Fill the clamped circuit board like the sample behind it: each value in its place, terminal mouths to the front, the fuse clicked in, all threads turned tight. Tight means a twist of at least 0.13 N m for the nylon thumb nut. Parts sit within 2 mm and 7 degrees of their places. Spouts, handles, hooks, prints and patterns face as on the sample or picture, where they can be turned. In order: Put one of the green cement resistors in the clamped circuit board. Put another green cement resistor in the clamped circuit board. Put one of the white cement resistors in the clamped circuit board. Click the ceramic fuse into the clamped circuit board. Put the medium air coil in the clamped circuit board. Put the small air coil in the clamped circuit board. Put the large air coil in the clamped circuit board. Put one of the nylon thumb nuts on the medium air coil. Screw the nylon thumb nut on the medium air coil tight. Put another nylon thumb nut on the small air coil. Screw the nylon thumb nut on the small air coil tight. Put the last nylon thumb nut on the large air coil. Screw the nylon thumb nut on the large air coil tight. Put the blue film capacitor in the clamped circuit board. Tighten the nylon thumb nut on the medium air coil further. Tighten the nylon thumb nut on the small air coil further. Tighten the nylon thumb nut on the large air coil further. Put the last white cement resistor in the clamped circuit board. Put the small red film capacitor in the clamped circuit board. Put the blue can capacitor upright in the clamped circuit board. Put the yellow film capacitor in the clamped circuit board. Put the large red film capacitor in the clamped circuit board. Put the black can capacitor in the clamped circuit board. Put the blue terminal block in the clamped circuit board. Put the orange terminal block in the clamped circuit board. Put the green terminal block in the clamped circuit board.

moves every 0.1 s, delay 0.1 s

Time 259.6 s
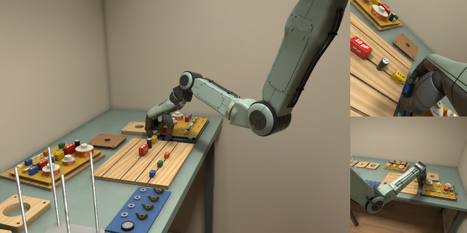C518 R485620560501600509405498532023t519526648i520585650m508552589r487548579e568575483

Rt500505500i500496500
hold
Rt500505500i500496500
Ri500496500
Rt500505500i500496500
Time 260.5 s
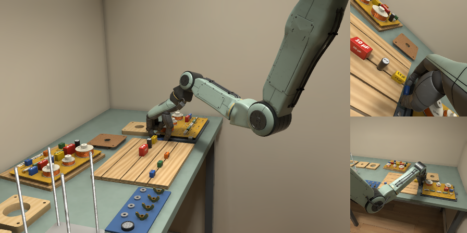C518 R486620560501600509405498532013t519532649i521578650m508552589r487548579e568575483

Ri501494499
Rm500500496r500500496
Rm500500496r500500497
Rm500500496r500500497
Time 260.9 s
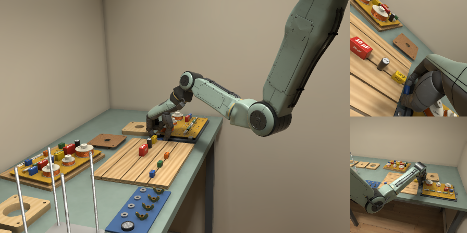C518 R485620560500600509405497532010t519534648i521577650m508552584r487548575e568575483

Rm500500496r500501497
hold
Ri500495499m500501497r500501498
hold
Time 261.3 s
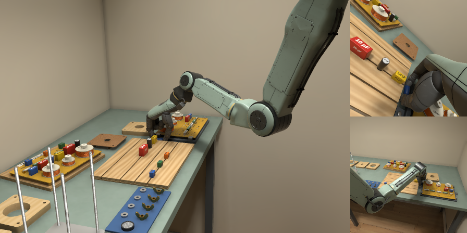C518 R485620560500600509405497532011t519535648i521577650m509553580r487549571e568575483

Rr500501498
R500500500
R500497500
R500494500i501496499
R500491501t500503500i500497499m500500501r500500501
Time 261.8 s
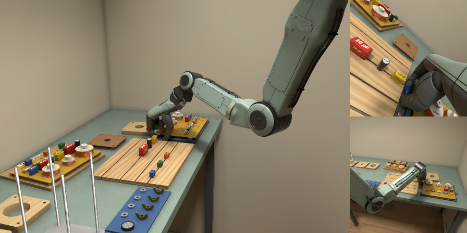C518 R485619560500600509405497532011t519535648i521577650m509553578r487550569e568575483

R500488501m500500502r500500502
R500484500m500500503r500499503
R500480500
R500476500
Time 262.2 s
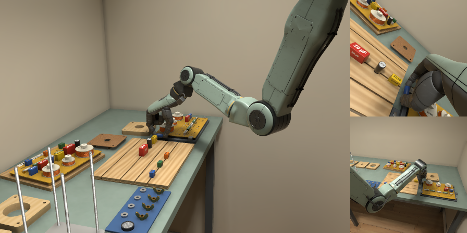C518 R486614560500600510405497532011t519534649i521577650m509553580r487550571e568575483

R500475500
R499479500
R499486500
R500494500
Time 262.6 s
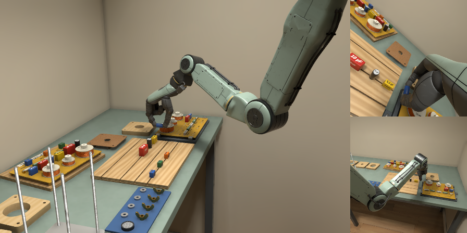C518 R485604560500600510405497532011t519534649i521577650m509553581r487549572e566574485

hold
hold
R498500497500492500500
R495500494500484500500
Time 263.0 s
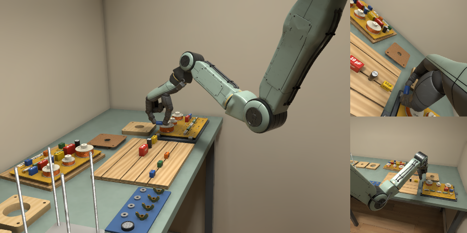C518 R485603560500600509405497530011t519534649i521577650m509553581r487549572e565574486

R492500491500482500500
R489500488500482500500
R486500483499481500500
R483500480499481500500
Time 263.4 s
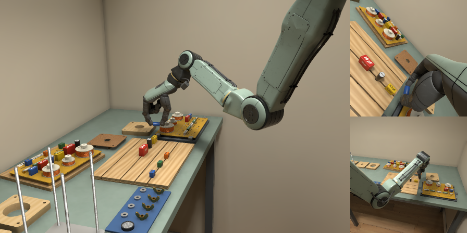C518 R481603555498600509400497503011t519534649i521577650m509553581r487549572e563572490

R481500478500482500500
R480500476500482500500t501505499i501496499
R480500476499481500500t501504499
R479499476499481500500t501505499
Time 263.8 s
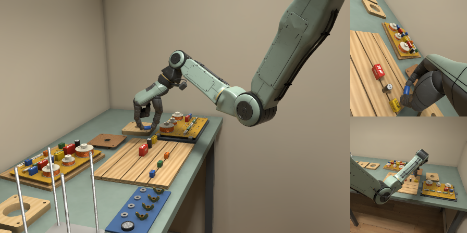C518 R472603545495600508404498474011t519534649i521577650m509553581r487549572e557569491

R480500476500482500500t500505499i500495499m500500499r500501499
R480500476500482500500t500506499
R480503475499482500500i500494499m500500498r500501498
R481506477499482501500i501494499
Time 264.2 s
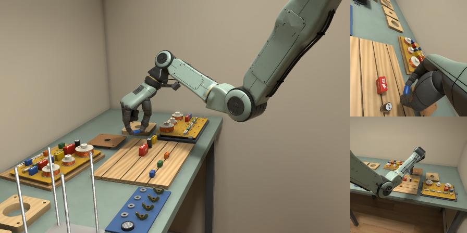C518 R463603534494600507415498447011t519535649i521577650m509553580r487550571e550566493

R485513483500481501500m500500498
R490519489500481500500
R495520495499482500500
R498517498499482500500
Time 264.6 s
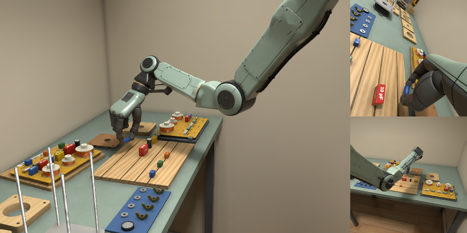C518 R457610527492600504434498425011t519534649i521576650m509553578r486551570e543561496

R500513500500482500500
R500509500500483500500
R500507500500489500500
R500506500
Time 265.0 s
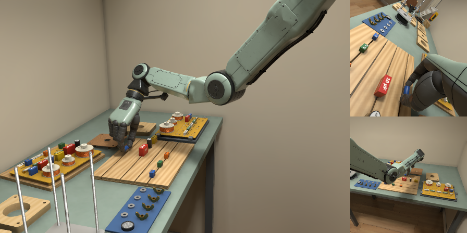C518 R457615527491600501455497411011t519534649i521576650m509553578r486551570e537555500

R501505500i501495499r500500499
Rt500504499i500497499m499500501r500500501
Rm499500502
Rt501503499m500500503r500499502
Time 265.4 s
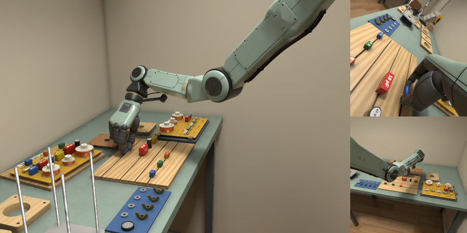C518 R457617527491600501456497410011t519535649i521577650m508553579r486551570e537555500

R500501500r500499502
R500501500
hold
R500502500
Rt501504500i501495499
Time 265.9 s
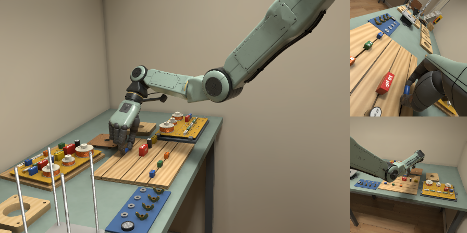C518 R457617527491600502456498410011t519535648i521577650m508553581r487550573e537555500

Ri501494499r500500499
Rt501505499i501493498m500500499
Rt501506498m500500498r500501498
Rr500501498
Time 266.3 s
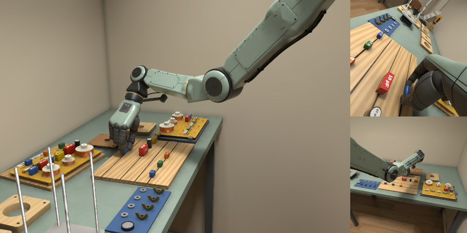C518 R457617527491600502456498410010t519535649i521576650m509553581r487550572e537555500

Rt501505499i501495499
R500502500t500502500i500498500m500500501r500499501
Rt500500501i500501500
Rt500499500
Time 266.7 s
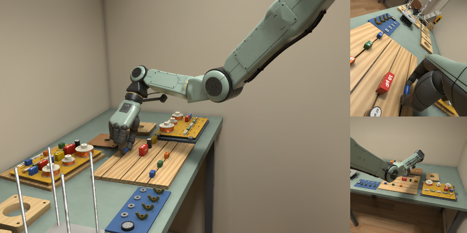C518 R457617527491600502456498410011t519535649i521578650m509553580r487550571e537555500

Rt500498500
Ri500501500
Rt500495500i500503500
Rt500491501i499507500m500500502r500500503
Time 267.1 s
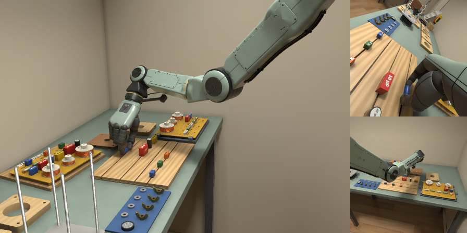C518 R457617527491600502456498410013t519534648i521579650m509553580r487549571e536555500

Rt501489501m500499506r500499505
Rt501489501m499500506r500499506
Rt501490501m499500506r500499505
Rm500500503r500500503
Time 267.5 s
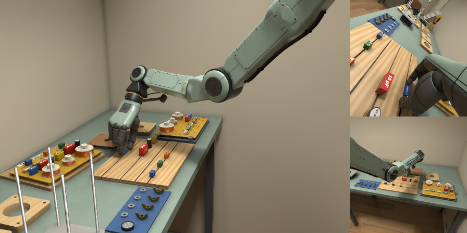C518 R457617526491600502456498410022t519528648i520586650m508553586r487548577e536555500

Rt500493501m500500502
Rm500500501r500500501
Rm500500501
Rm500500501
Rt501496500
R500499501
R500494501t501497500
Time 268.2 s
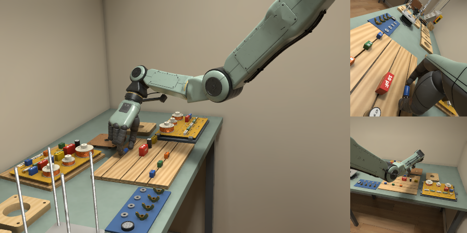C518 R457617527491600502456498410027t520522649i520586650m508552589r487548580e536555500

R500485500t500501500
R501479500t500504500
R501477500t499505500
R500478500
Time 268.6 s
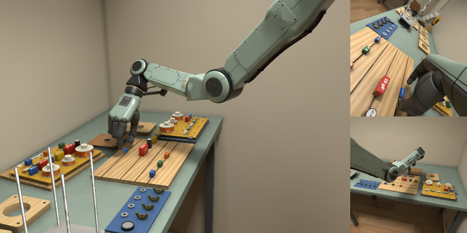C518 R457610527491600502456498410026t520524649i520586650m508552589r487548580e537555500

R499486500
hold
hold
hold
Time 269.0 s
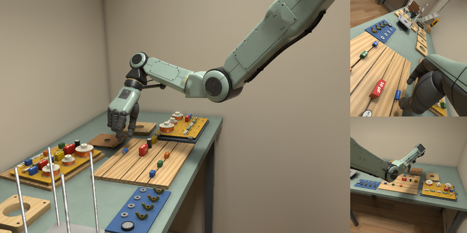C518 R457605527491600502456497410023t519527649i520586650m508552589r487548580e537555500

R500500499502507503500t500501500i500498500
R501500498504513507500t500505500i500495500
R502501497504515508500
R501501498504515507500t500505500i500495500
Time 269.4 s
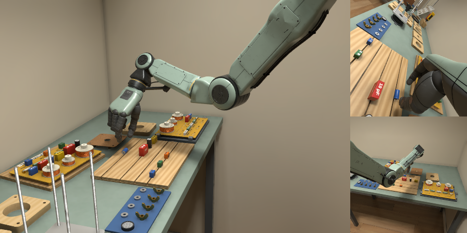C518 R457605526484598508443497418018t519530649i520582650m508552589r487548580e544562495

R501502498505515507500t500504499i500495499
R500502498506515507500t502518495i503482495m500500498r500501497
R500502498506516506500t500501500i500499500m500500501r500501500
R500502497506516506500t501510497i502490497m500500499r500500499
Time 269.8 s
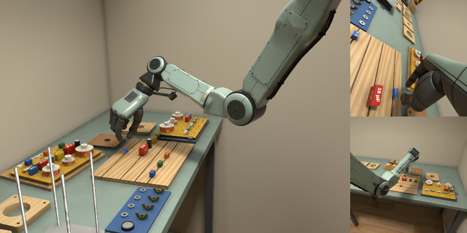C518 R457605526478596519427497431001t520541646i522570647m508552588r487549578e551569488

R500503497507515506500t499492502i499509502m500500501r500499502
R500503497507514505500i499506502
R500503498507515505500r500500501
R500503498508515504500
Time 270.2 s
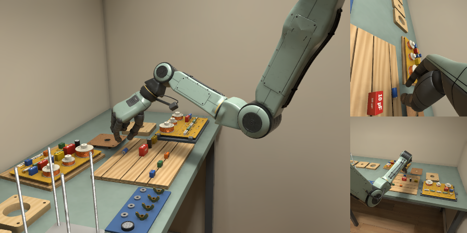C518 R457606526477591533413496450010t520536648i521577650m508552589r487548580e560575478

R499504497508515504500
R499504497508515504500
R499504497509515503500
R498504498509515502500
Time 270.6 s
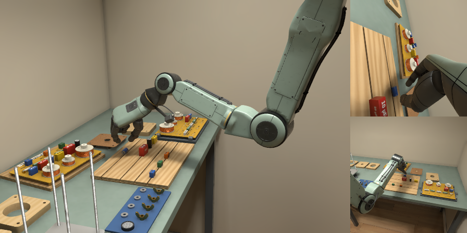C518 R457608526482585549404496472012t519534648i521578650m508552589r487548580e567578469

R498505498508515502500
R499505497509515502500
R499506497509515501500
R498505498509515500500
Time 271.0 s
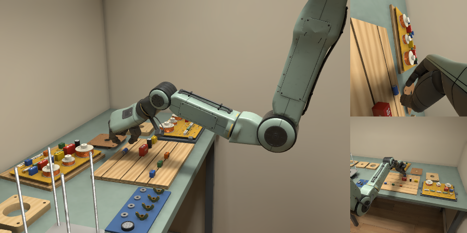C518 R457610525494577564400495497012t519534648i521578650m508552589r487548580e569579463

R497505498509515500500
R497506498509515499500
R497506499509515499500
R497505499508514499500
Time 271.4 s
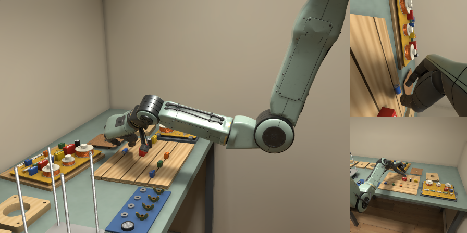C518 R456612525511567573402494520012t519534648i521578650m508552589r487548580e564578462

R499503499505509499500
hold
hold
hold
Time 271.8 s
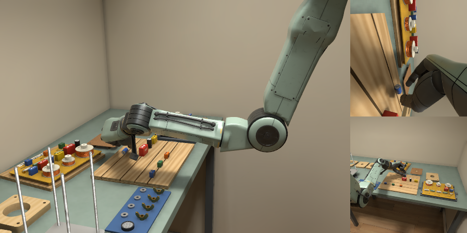C518 R456612525517564575404494527012t519534648i521578650m508552589r487548580e561577461

R500500500
R500501500
R500505500
R500509499500499500500
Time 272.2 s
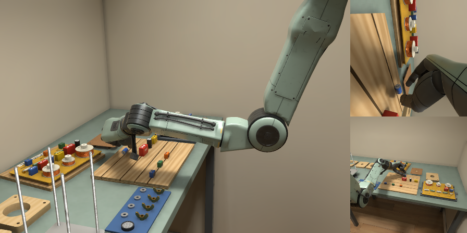C518 R456613525517564575404494527012t519534648i521578650m508552589r487548580e561577461

R500510499
R500510500
R500508500
R500505500
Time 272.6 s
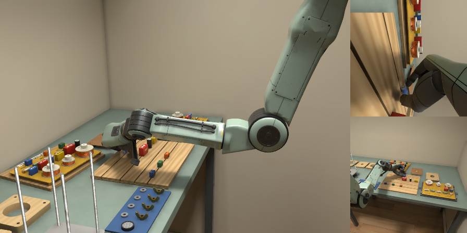C518 R456617525517564575404494526012t519534648i521578650m508552589r487548580e561577461

hold
hold
Rt501501501i500497500
Rt501504501i501494500
Rt501505500
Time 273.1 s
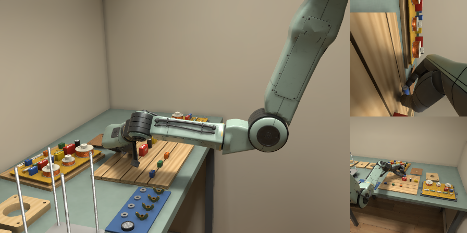C518 R456618524517564575404494526011t519534649i521577650m508552589r487548580e561577461

Rt501506500i501494500
Rt501506500i500494500
Rt501505500i500494500
Rt501502499i500497499
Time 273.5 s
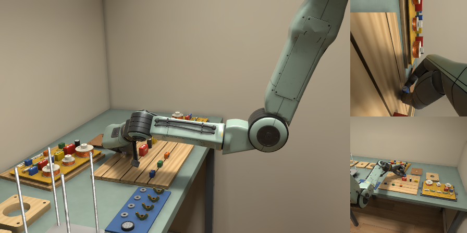C518 R456618524517564575404494526003t518539649i521571651m508552589r487548580e561577461

Rt501506498i501494498m500500499r500500498
Rt501507497i501493497m500500496r500500496
Rt502505499i501496499
Rt501504499m500500496r500500496
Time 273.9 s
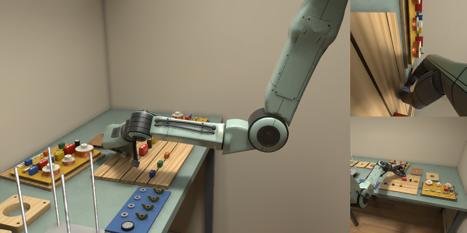C518 R456618525517564575404494526002t518540649i521570651m508552588r487549578e561577461

Rm500500496
Rr500501498
hold
hold
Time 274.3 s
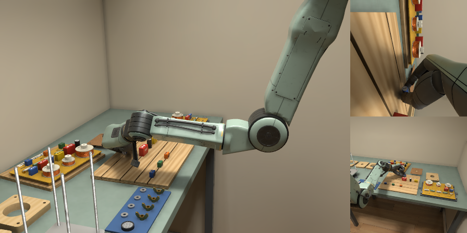C518 R456618525516564575404494526002t519539649i522570651m508552582r487549574e561577461

R500498500
R500496500
R500493500
R500492501499500500500
R500492502493503502500
